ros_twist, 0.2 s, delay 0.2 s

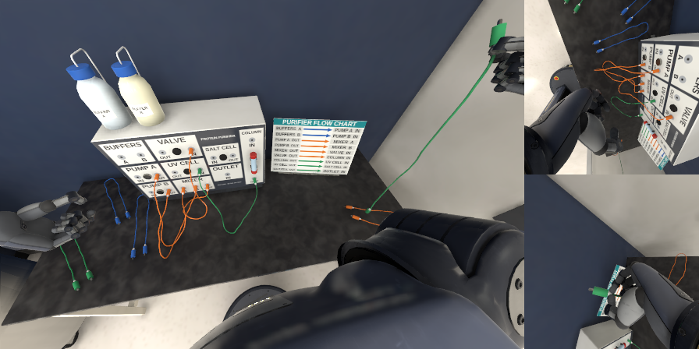R 265 -528 658, 95 17 -25, 3 -87 -49, 0, tips 17 36 106, 19 52 108, 7 45 64, -10 42 58, -21 41 52. L 461 231 405, 26 -93 -26, -1 -28 96, 21, tips 16 -22 107, 17 -72 108, 7 -43 74, -10 -40 66, -21 -39 59. Base. Head -26 52. Camera 118 -33 763, 56 -27 -78, -44 -90 0

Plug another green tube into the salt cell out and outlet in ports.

right_twist: {linear: {x: 0.000, y: 0.000, z: 0.000}, angular: {x: 0.00, y: 0.00, z: 0.00}}
right_gripper: {position: 0.000}
right_thumb: {thumb_x: 0.000, thumb_y: 0.000, thumb_z: 0.000}
right_index: {index_x: 0.000, index_y: 0.000, index_z: 0.000}
right_middle: {middle_x: 0.000, middle_y: 0.000, middle_z: 0.000}
right_ring: {ring_x: 0.000, ring_y: 0.000, ring_z: 0.000}
right_little: {little_x: 0.000, little_y: 0.000, little_z: 0.000}
left_twist: {linear: {x: 0.000, y: 0.000, z: 0.000}, angular: {x: 0.00, y: 0.00, z: 0.00}}
left_gripper: {position: 0.021}
left_thumb: {thumb_x: 0.000, thumb_y: 0.000, thumb_z: 0.000}
left_index: {index_x: 0.000, index_y: 0.000, index_z: 0.000}
left_middle: {middle_x: 0.000, middle_y: 0.000, middle_z: 0.000}
left_ring: {ring_x: 0.000, ring_y: 0.000, ring_z: 0.000}
left_little: {little_x: 0.000, little_y: 0.000, little_z: 0.000}
cmd_vel: {linear: {x: 0.000, y: 0.000}, angular: {z: 0.00}}
head: {pan: 0.00, tilt: 0.00}
